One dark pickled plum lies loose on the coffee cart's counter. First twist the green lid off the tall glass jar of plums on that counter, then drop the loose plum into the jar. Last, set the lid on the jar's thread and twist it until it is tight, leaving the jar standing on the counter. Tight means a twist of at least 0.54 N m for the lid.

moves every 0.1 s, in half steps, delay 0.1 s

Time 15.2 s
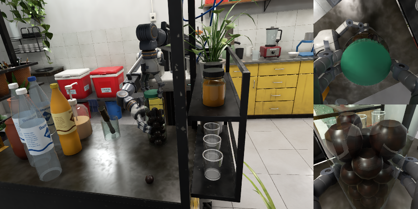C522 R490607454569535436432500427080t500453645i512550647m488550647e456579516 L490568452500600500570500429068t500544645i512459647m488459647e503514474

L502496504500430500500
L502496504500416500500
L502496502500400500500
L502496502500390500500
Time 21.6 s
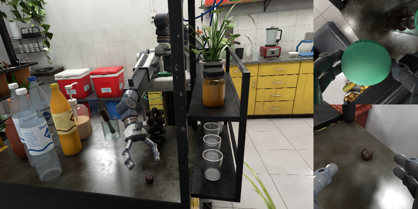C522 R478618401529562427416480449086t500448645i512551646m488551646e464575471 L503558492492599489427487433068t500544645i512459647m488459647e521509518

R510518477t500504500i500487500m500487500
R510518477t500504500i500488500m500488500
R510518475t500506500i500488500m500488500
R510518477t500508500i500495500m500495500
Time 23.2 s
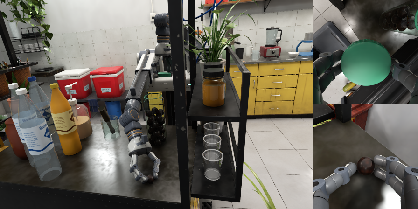C522 R481626391529562427416480449025t500478645i512519646m488520646e467583460 L503558492492599489427487433068t500544645i512459647m488459647e521509518

Rt500502500i500497500m500497500
Rt500501500i500498500m500499500
hold
Rm500499500
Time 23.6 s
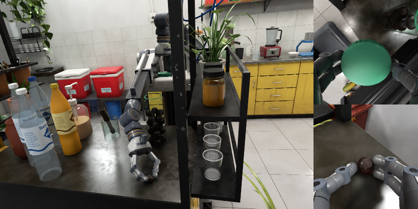C522 R481626391529562427416480449023t500478645i512519646m488518646e467583460 L503558492492599489427487433068t500544645i512459647m488459647e521509518

Rt500502500i500498500m500498500
hold
hold
R502496502t500503499i500497499
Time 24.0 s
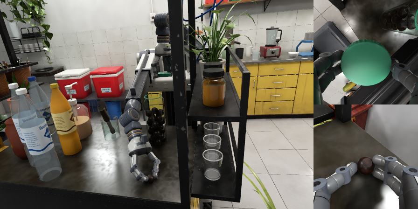C522 R481626391529562427416480449023t500478645i512519647m488518646e467582460 L503558492492599489427487433068t500544645i512459647m488459647e521509518

Rm500498500
hold
R500492502
R497476508
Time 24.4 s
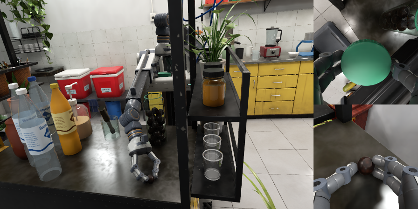C522 R481626391529562427416480449022t500479645i512518646m488518647e467582460 L503558492492599489427487433068t500544645i512459647m488459647e521509518

R495454514502500500500
R490432525504500498500
R487414535508500497500
R486404545510498495500
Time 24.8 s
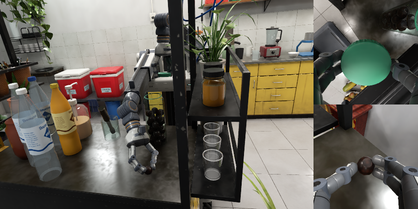C522 R480616395530563428416482449022t500479645i512518646m488518647e466575462 L503558492492599489427487433068t500544645i512459647m488459647e521509518

R488400549512498495500
R492400553514498495500t500503499i500497499m500497498
R497400556514500495500t500504499i500496499
R505400557514500497500m500496499
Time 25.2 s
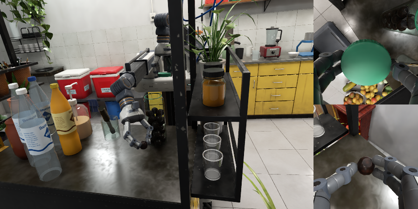C522 R478596405533568435416490447022t500479645i512518646m488517646e463556469 L503558492492599489427487433068t500544645i512459647m488459647e521509518

R511400559514500499500
R517402564514500501500
R521404568514500503500
R524408572514498503500
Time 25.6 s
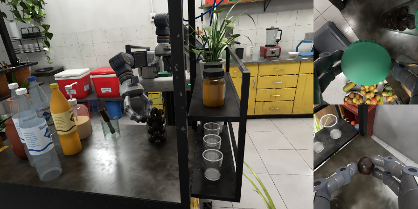C522 R480576418532574442415495447021t500479645i512518646m488517646e464536477 L503558492492599489427487433068t500544645i512459647m488459647e521509518

R526416578514498503500
R527430588514498503500
R526448594514496505500
R526474594514496505500
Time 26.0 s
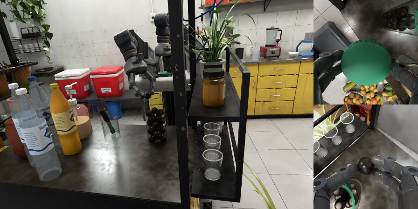C522 R485560435531580449416498446021t500479645i512517646m488517646e469519488 L503558492492599489427487433068t500544645i512459647m488459647e521509518

R525496588512496503500
R520512572510496503500
R514518553508496503500
R508514529i500498500m500497499
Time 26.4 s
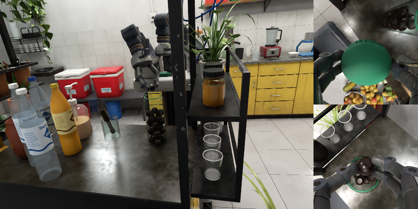C522 R489560452529585456417500444021t500479645i512517646m488517646e474516501 L503558492492599489427487433068t500544645i512459647m488459647e521509518

R503504510t500503500m500498499
R502498502502500500500
hold
hold
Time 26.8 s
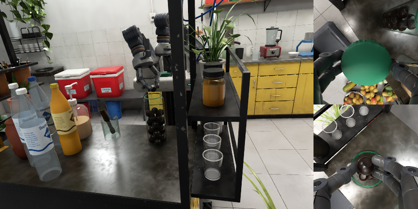C522 R490562454529586458418500443022t500479645i512518647m488517646e475517503 L503558492492599489427487433068t500544645i512459647m488459647e521509518

Rt500502499i500498499
R500496500t500501500i500499500m500499500
R500494500t500499500i500501500m500501500
R502494502t500498500i500503500m500502500
